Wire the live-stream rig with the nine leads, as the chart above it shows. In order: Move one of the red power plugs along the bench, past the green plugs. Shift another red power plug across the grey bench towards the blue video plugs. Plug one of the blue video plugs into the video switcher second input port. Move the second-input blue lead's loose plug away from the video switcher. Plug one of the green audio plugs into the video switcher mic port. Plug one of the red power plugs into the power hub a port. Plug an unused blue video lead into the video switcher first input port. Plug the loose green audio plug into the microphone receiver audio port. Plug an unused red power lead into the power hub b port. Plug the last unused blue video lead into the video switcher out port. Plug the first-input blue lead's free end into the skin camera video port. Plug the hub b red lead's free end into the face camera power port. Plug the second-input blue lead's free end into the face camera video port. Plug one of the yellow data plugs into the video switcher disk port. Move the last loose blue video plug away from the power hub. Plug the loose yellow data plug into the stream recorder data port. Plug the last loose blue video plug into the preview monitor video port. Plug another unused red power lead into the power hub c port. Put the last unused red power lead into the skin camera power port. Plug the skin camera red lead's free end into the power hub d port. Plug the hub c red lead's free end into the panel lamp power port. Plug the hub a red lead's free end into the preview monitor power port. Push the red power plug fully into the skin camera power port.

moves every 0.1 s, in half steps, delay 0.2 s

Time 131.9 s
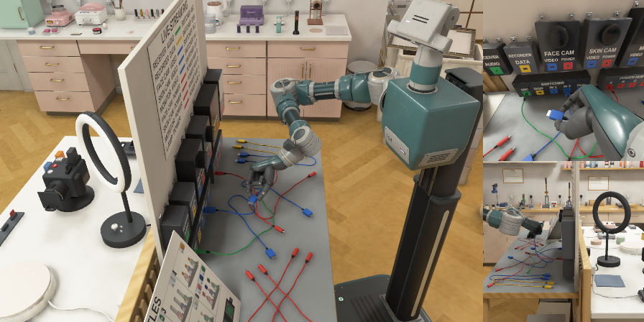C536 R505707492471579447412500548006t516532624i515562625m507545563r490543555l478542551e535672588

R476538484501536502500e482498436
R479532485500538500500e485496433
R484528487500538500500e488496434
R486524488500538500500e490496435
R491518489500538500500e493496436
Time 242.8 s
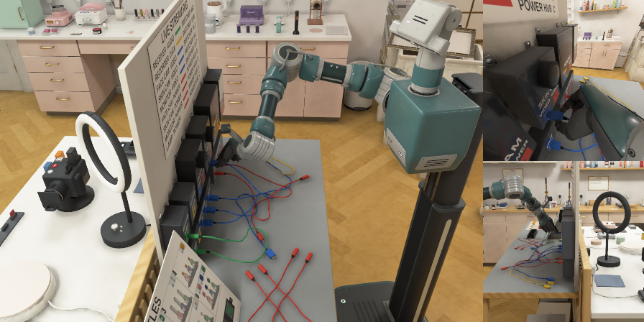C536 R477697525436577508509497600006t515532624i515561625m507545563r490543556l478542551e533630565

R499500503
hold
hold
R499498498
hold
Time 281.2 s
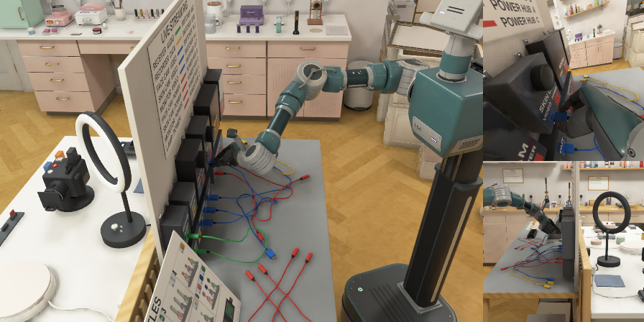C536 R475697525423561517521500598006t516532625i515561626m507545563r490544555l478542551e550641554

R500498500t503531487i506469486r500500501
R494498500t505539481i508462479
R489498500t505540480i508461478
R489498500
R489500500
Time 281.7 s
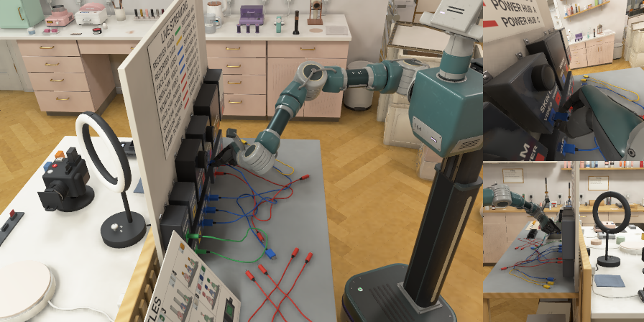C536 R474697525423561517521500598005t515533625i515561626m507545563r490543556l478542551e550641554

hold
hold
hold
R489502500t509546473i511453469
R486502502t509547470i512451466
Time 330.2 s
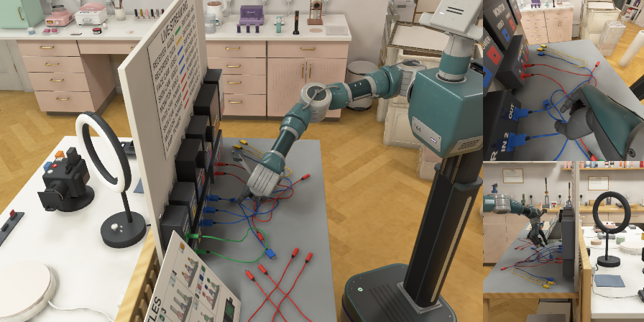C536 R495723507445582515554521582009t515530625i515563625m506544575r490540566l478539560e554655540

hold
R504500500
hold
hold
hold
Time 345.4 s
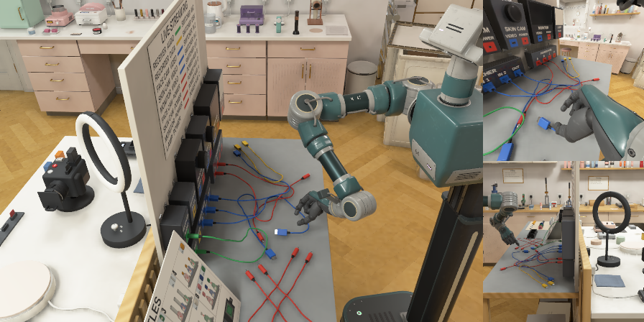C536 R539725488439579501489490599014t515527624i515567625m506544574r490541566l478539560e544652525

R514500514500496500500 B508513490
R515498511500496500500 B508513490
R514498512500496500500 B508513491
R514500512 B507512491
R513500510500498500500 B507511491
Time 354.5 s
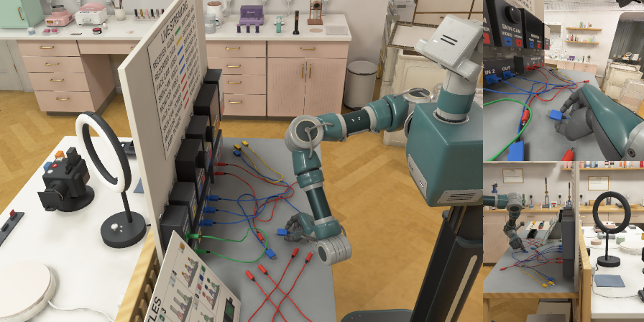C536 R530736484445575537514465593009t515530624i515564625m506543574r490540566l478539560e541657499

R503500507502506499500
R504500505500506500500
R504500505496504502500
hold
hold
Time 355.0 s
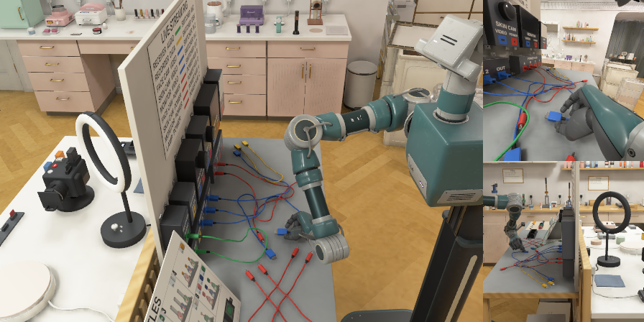C536 R530737486446575538517465592009t515529624i515564625m506543574r490540566l478539560e540657500

hold
R503500501488502503500e496506528
R503502503478502505500e494510548
R504502505483500505500
hold
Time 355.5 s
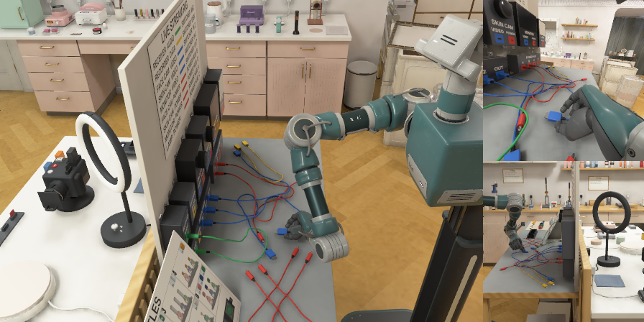C536 R531737486446576536519470593009t515529624i515564625m506543574r490540566l478539560e540658503

hold
hold
hold
hold
Rt500504500i500497500e500504504
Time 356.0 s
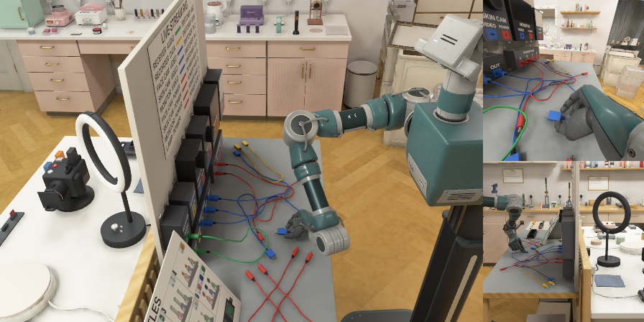C536 R531737487444578530519477595009t515529624i515564625m506543574r490540566l478539560e539658508

R499500498e500510506
Rt500502500e500510506
Rt500503499
Rt500507498i501493498m500500497r500500497l501501498
R504502498497500499500t500508498i501492498
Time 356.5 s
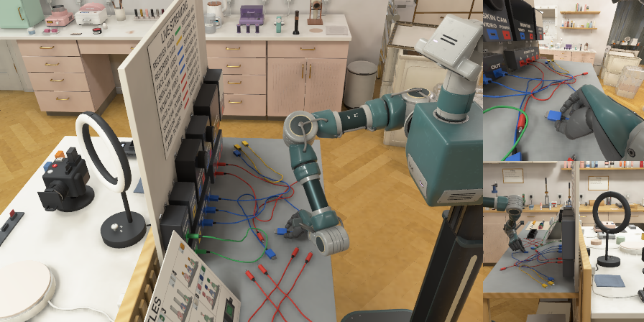C536 R531737486444578530519477595007t515531625i515563625m506543574r490540566l478539560e539659509

R503502503487500501500t500508498i501491498m500500497r500500497l501501497
R503504507476500506500m500500497r500500497
R504504509471500508500m500500497r500500497l500500498
R503504507472500505500m500500497r500500497l500500498
R502504504482500503500m500500497r500500497l500500498
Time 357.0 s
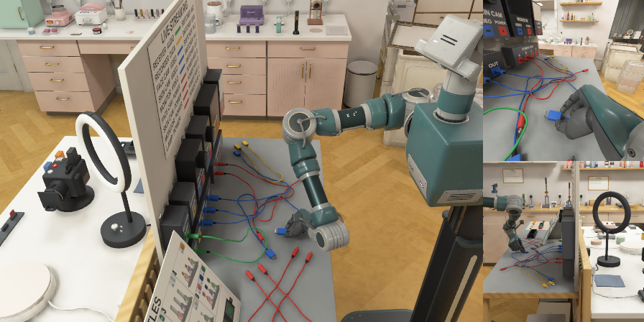C536 R531738487443579523520486597006t516532624i515563626m507544571r490540562l479540557e539658513

hold
Rm500500497r500501497l500501498
hold
R502502499t500510497i502490496m500500497l500501498
Rt500517495i503483494m500501498r499502499
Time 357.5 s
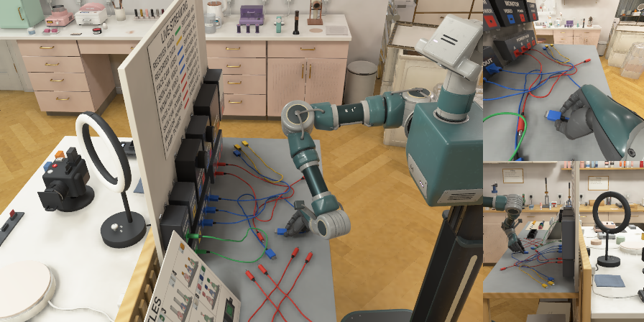C536 R531738488441580512520500598006t516532624i515562626m507544567r490540559l479540554e538657519

R501500497t501520493i504480492l500501499
hold
Rt501520493r500501499
R504498498l500500499
R504494498
R502486499
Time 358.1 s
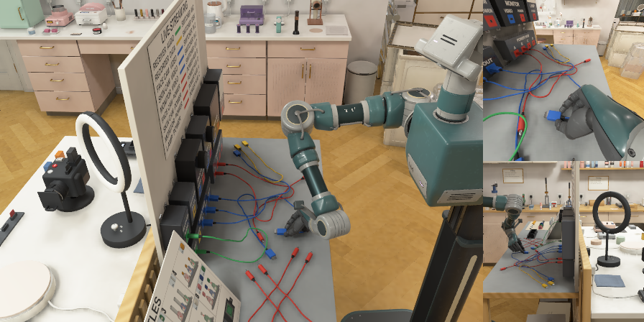C536 R531738487441580512520500598005t516533624i517562625m507545563r490542557l478542552e538657519

R501480497
R501474497
R501472497t503513496i500486495m500501499
R502480499t503508498i499491497
Rt504508498
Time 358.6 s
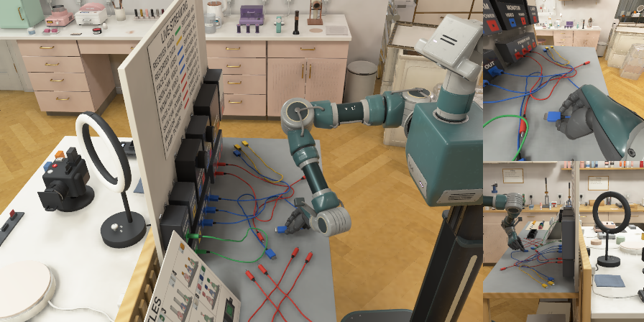C536 R531734487441580512520500598005t514533624i518562625m507545563r490543556l478542551e538654520

hold
hold
hold
R500474500
R496448506t499509498
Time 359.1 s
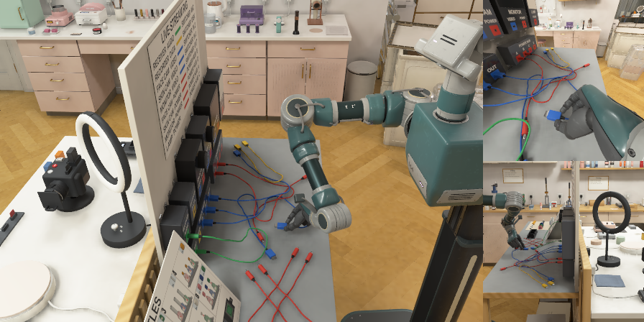C536 R531732488441580512520500598007t517532624i515562625m507546562r490543556l478542551e538653521

R482430520
R467424535500498500500
R458418545501496502500e517398545
R455416549e526378532
R457414548t501510497e534392540
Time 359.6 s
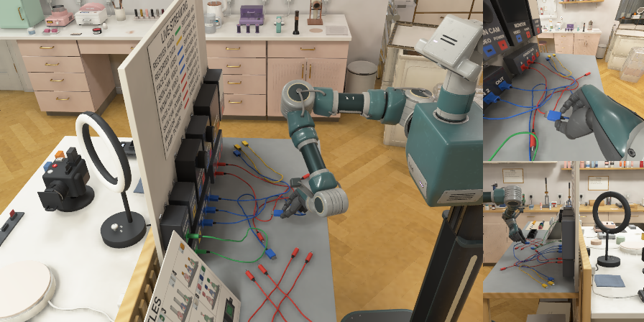C536 R527719492441580511519500598007t515532625i515562625m507546562r490543556l478542551e539642528

R457416548500498500500t501511496
R456418551t501511497
R454420551501498502500
R451426553501498502500i501490497
R446442557
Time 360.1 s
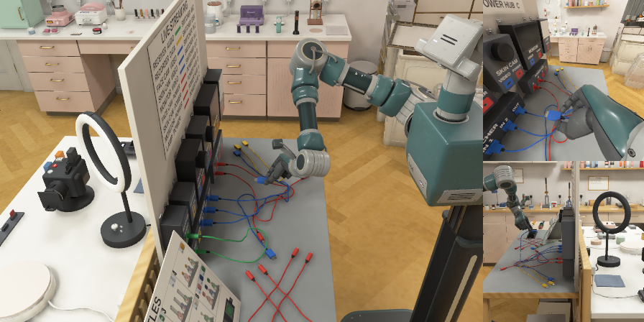C536 R514697505440580510517500599007t516532624i515562625m507546562r490543556l478542551e548617542

R443486561501498502500
R441532557e503534538
R440556538503498501500t501511497i502489497
R439554519t501513496i502487496
R444536506t502515495i503485495
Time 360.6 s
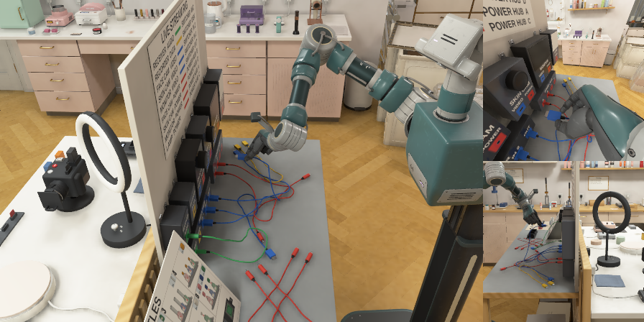C536 R499689521440579509515501599007t516532624i515562625m507546562r490543556l478542551e555615556

R455518501t502518494i503483494
R476506499t502519493i503481493
Rt501516495i502483494
R502500499t500509497i501490497
Rt500508498i501491497
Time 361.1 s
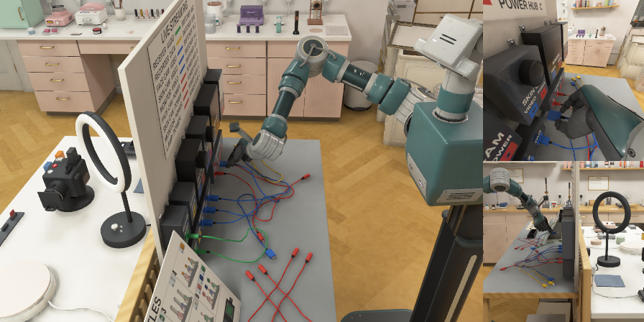C536 R486697524439579509514500599006t516533624i516562625m507546562r490543556l478542551e551622553

R499498498
R487498499503504501500
R475498502505508502500
R472500501504508500500
R477500501
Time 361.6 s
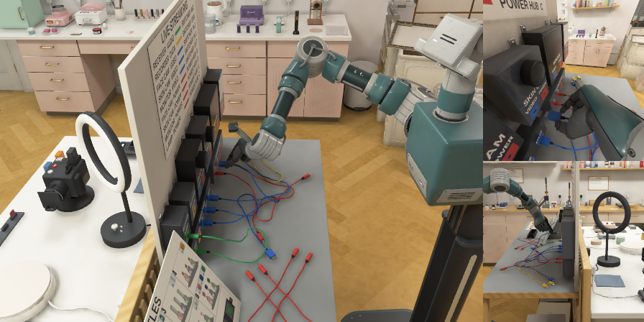C536 R484697525439579510515499599007t515532624i515562625m507546562r490543556l478542551e550622553

R485498500
R489496500
R494498500
R496498500
Rt502511497i501490497
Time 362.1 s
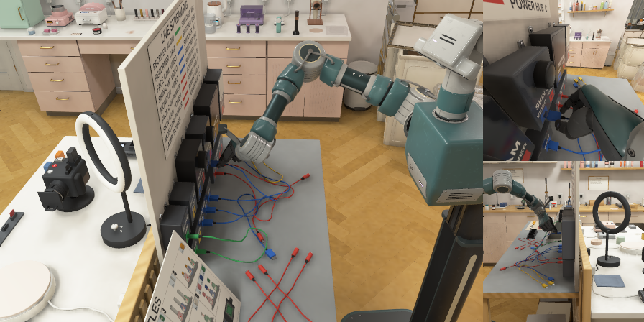C536 R478697525439578514519497598007t515532624i515562625m507546562r490543556l478542551e548624549

Rt503513496i502488496
Rt504515496i502486496
Rt504517495i503484495
Rt504520493i503481493
Rt505520493i504479492
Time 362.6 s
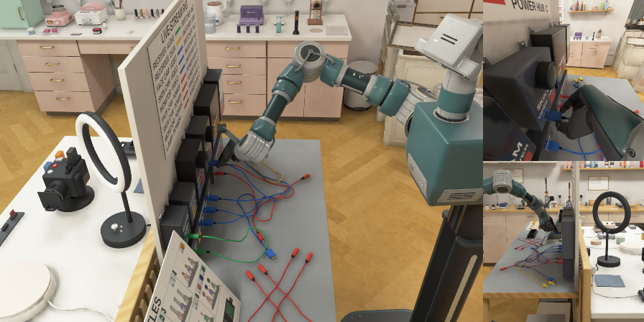C536 R478697525439578514519497598006t514532624i515562625m507546562r490543556l478542551e548624549

R497498497
R497500497
R497502497
hold
R497498499
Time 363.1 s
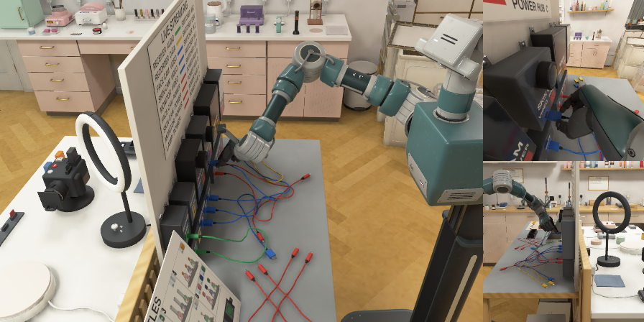C536 R477697525440578514519497598006t514533624i517562625m507546562r490543556l478542551e548624549

hold
hold
hold
R500500500501490502500e505508517
R500500500499482503500e513512536
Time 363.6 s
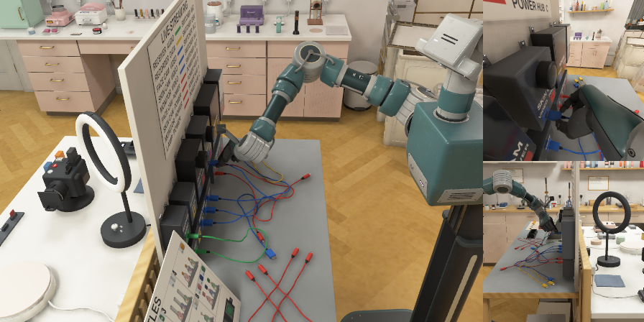C536 R477697525440578514519497598006t514533624i517562625m507546562r490543556l478542551e548624549

R501498502498478501500
R500498500500478500500
R499498498500478500500e515512535
R501498497500478500500e518520542
R500500500501486502500
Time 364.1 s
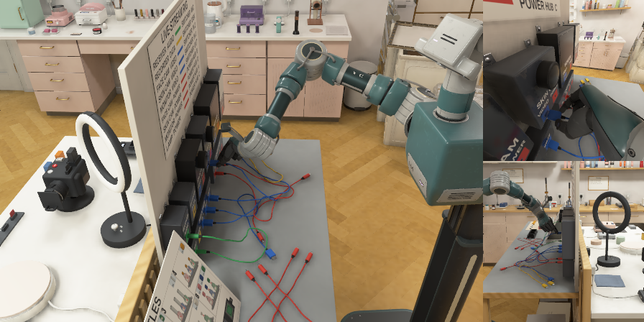C536 R478697526438578505505497600006t516533624i517562625m507546562r490543556l478542551e551625555

R498500496501494502500
R500498494
hold
hold
R500498494498492501500
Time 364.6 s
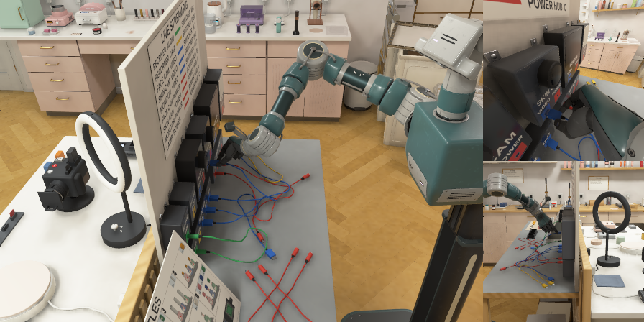C536 R478697526438578499495497600006t518533624i517562625m507546562r490543556l478542551e553627560

R500498494498486501500
R500496494501484502500
R499498492501484502500
R499498492500488500500
hold
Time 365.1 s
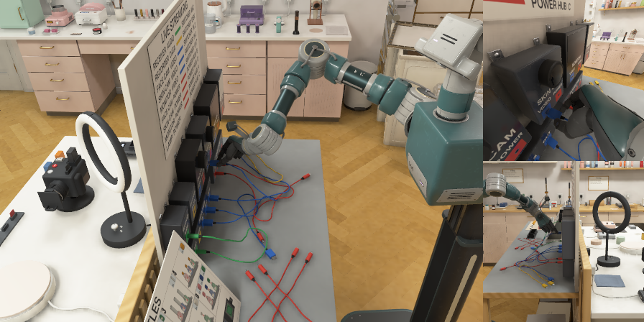C536 R478697526438578495488497599006t519533624i516562625m507546562r490543556l478542551e554627563

Rt498519493i503480492
R499498492
Rt497517494i502482494
Rt497513495i502485495
Rt496511496i502487496
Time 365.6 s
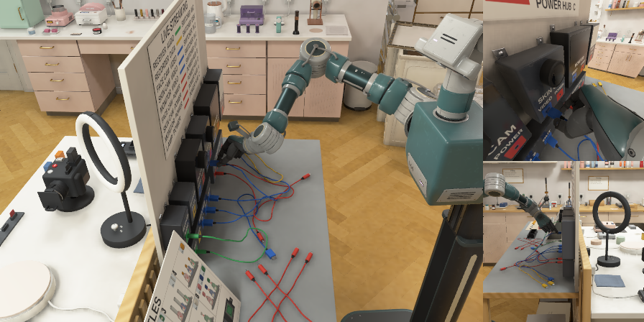C536 R478697526438578492484497599005t520533624i516562625m507546562r490543556l478542551e555627564

Rt496509497i502489497
Rt496508497i502490497
Rt496507498
Rt500506498i501493498
Rt501506499i500495499
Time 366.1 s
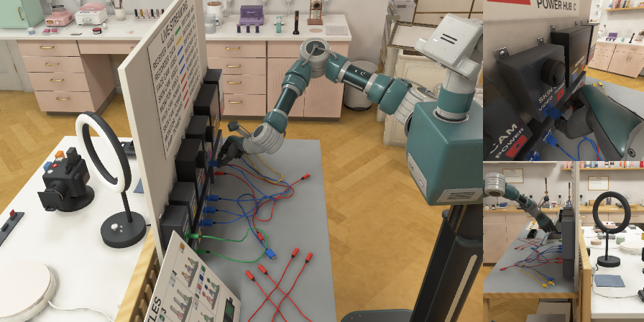C536 R478697525438578492484497599004t515534624i516561625m507546562r490543556l478542551e555627564

hold
R499498498498502501500t501506499m500499501
R498498501498506501500i501495499l501500501
R498500501498512501500r500500501
R500500500498522501500i501495499
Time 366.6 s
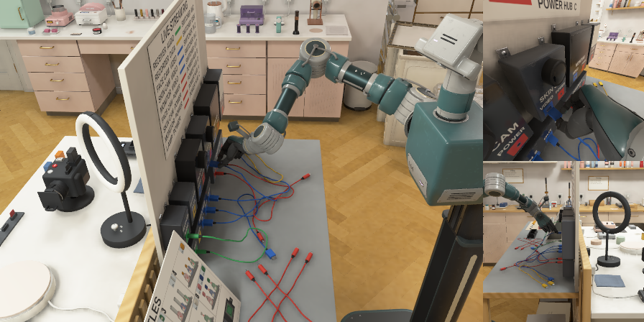C536 R478697525438578492484498599004t514534624i516560625m507545562r490543556l478542551e555627564

R502500499500526500500
R501498497500526500500t503507498m500500501
R501498497500524500500
R502498499501522502500i501495498
R502500499501518502500
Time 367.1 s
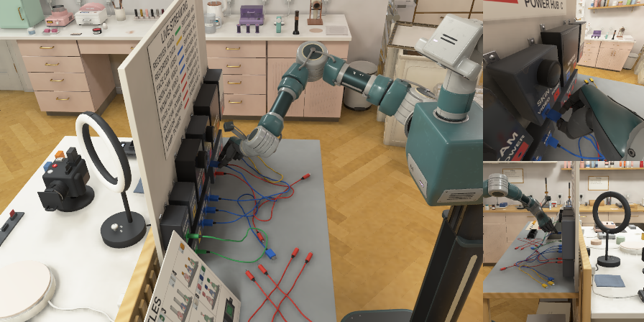C536 R478697525438578502501499600003t512534624i516559625m507544563r490543557l478542552e552628559

Rt505506499
R502498499500504500500
hold
R500498500
Rt505507499
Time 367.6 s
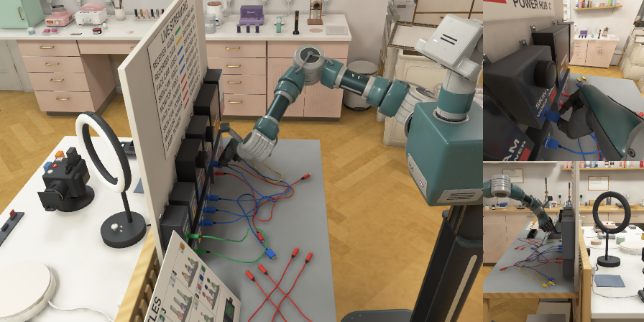C536 R478697525438578509513499599002t511535624i516559624m507544564r490543557l478542552e549629555

R500498500501504502500t505511497i501491498
R499498503501506502500t505513496i501489497
R497500503500508500500t506513496m500500499r500500499
R496500502500508500500t505513496i501488496l500500499
R496498502
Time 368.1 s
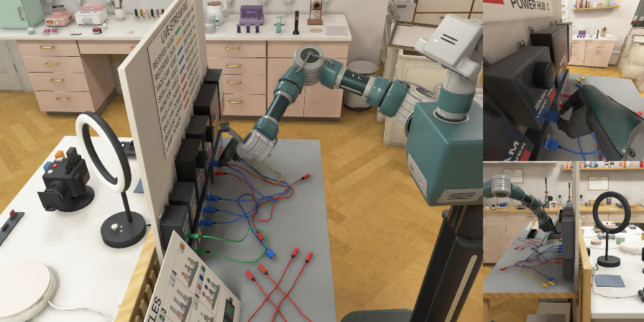C536 R478697526438578510515499599000t511536623i516558625m507544564r490543557l478542552e549629555

Ri502488496
hold
hold
R498500496500512500500
R497500493500524500500
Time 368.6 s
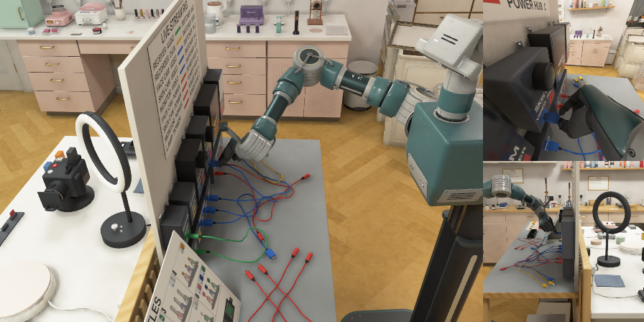C536 R478697526439578512518499598000t509536623i516557625m507544563r490543556l478542551e549630554

R497500493501524502500
R497500493501518502500
hold
hold
Rt506509497
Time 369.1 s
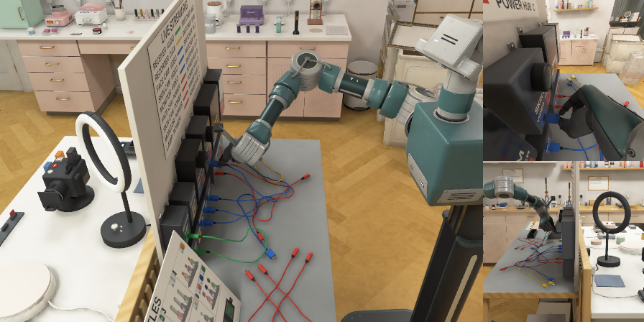C536 R478697525441578521533499594000t509538623i516557625m507544563r490543556l478542551e546631549

hold
hold
hold
hold
R493498499501498502500t507512496i503486494
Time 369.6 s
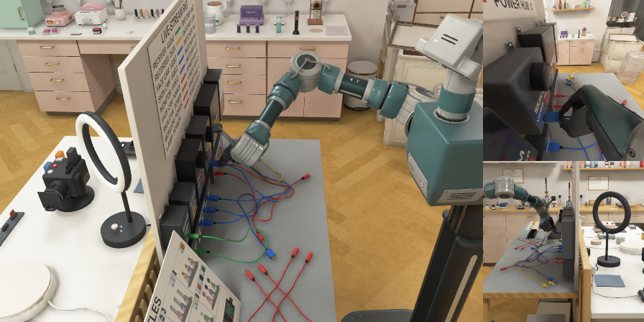C536 R478697525442578522534499594000t510540622i516556625m507544563r490543556l478542551e546632548

R489498500501494502500t508521491i505478489l500500501
R485498500501492502500t508524489i505474487
R482498499501492502500
R481498497501494502500l501500500
R483498496501494502500i506472486
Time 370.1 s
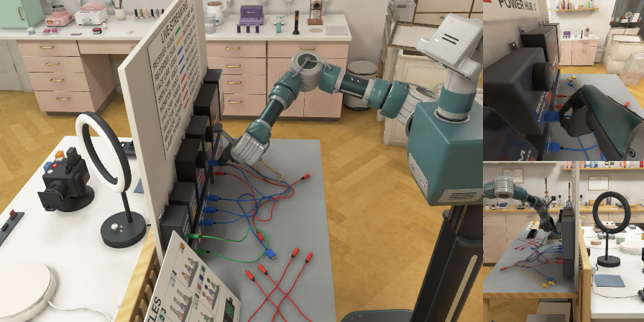C536 R478697526441578520531499595000t509542622i516557625m507544563r490543556l478542551e546631549

R482500494
hold
R484500494499498503500
hold
hold
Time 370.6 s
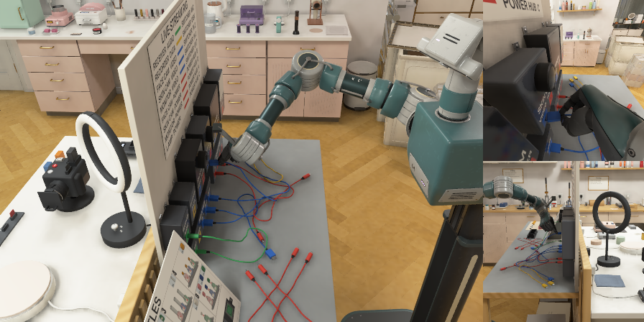C536 R477697526441579519528498596000t508545621i516559626m507544563r490543556l478542551e546631549

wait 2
R484502492t511523489i507468483
R482502488t511525487i507466481
R481502486t511525486i508465480
R479502487
hold
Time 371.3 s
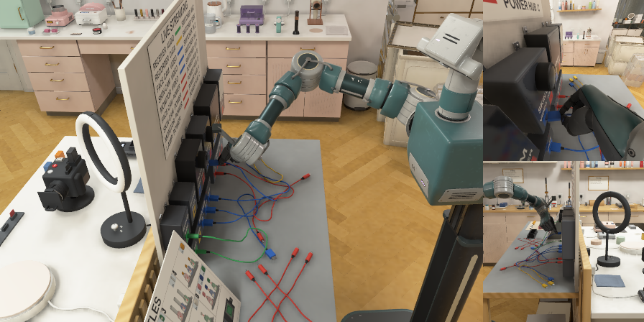C536 R477697526441579519529498596000t508546620i515560626m507544563r490543556l478542551e546631548

hold
R483502490
R486502488
R489502489
R492502490
hold
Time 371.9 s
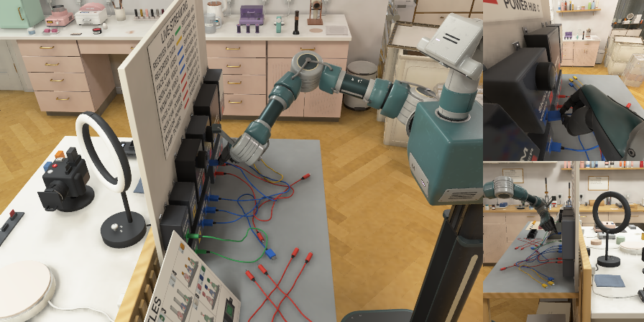C536 R477697525441578520529498596000t508547620i515561626m507544563r490543556l478542551e545631548

R490502491
hold
hold
R489502489
R488502488
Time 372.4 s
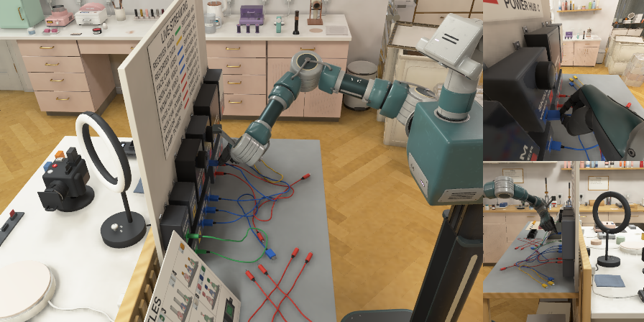C536 R477697525441578519529498596000t509546620i515561626m507544563r490543556l478542551e546631548

R486502488
R483504490t507521489i508464480
R481504491
R479506491
hold
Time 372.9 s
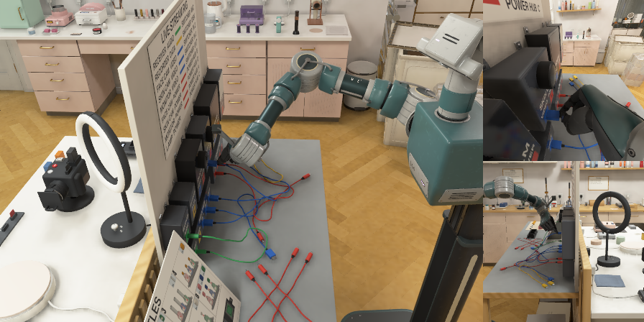C536 R477697524441578519529498596000t512551618i516559626m507544563r490543556l478542551e545632547

R480506493
hold
hold
R492504497t507516491i507465482m500500501
R502500499t505502498i504478491m499500502r500498503l501499503
R504500498t503486504i501495498m499499506r500499505l501497505
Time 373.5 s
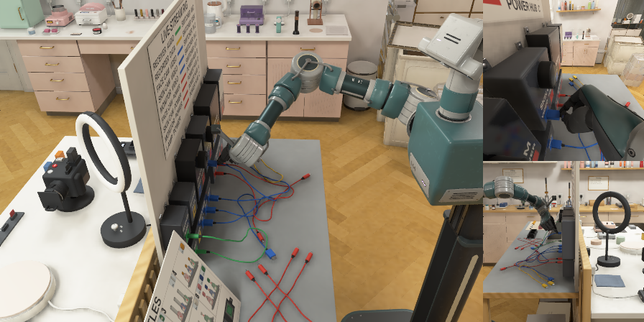C536 R477697524441579520529498596000t512552619i515560626m507545563r490543556l478542551e545632547

R505496496t503480505i500502499m499499510r500498506l500498504
R514474492t502482505l500499503
R526450489500492500500t503484504i500504500m500500505r500500502
R548438486500484500500t501494502m500500502r500500502l500500502
R564438482500474500500t500499500r500500502
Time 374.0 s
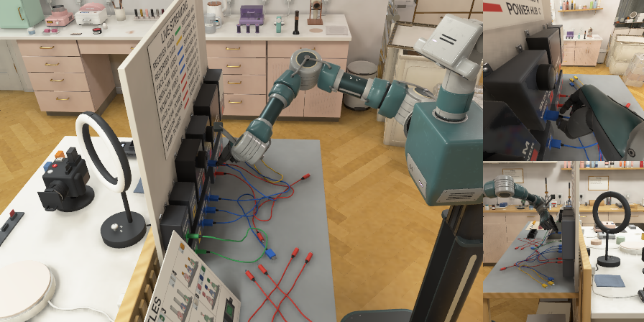C536 R478693523440578518527499596003t515534624i516561625m506543573r490540562l479539556e546630549

R562452477500468500500t500502500i500500501r500500502l500500502
R549472471500466500500r500500502
R536488468499464498500t500501500l501500502
R529494466499464498500
R529496466499464498500
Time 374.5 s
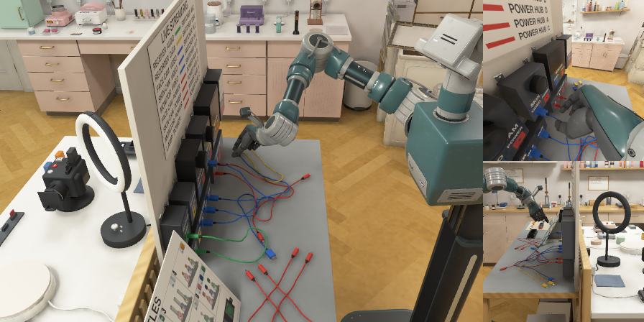C536 R492682517438578502501499600006t515532625i516563626m506543574r490541565l478539559e554620559

R530496468499464498500e521492524
R530496468499466498500e520490522
R528498469499468498500
R523498473499470498500
R519498477499476498500
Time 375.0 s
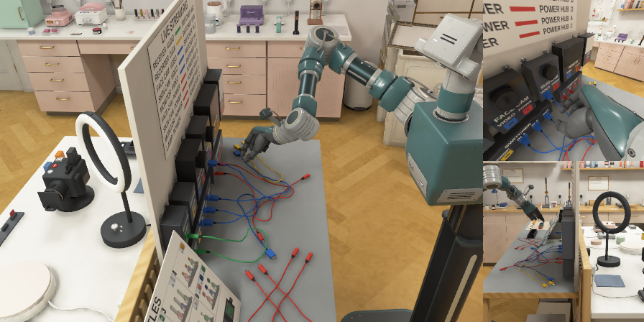C536 R500681508442579481469500595006t515532625i516562626m506543574r490541566l479539560e559618565

R512500486502486499500
R506500493
hold
hold
R502512499501490497500t500501500i500498500
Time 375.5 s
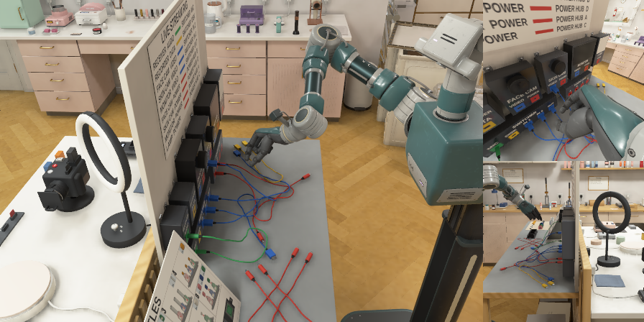C536 R503681504446580474456499590006t515532625i516562626m506543574r490541566l479539560e562618568

R504526498502480495500t500502500
R504538500503472492500
R504544500505468491500
R504546498508466492500
R506548498508464492500
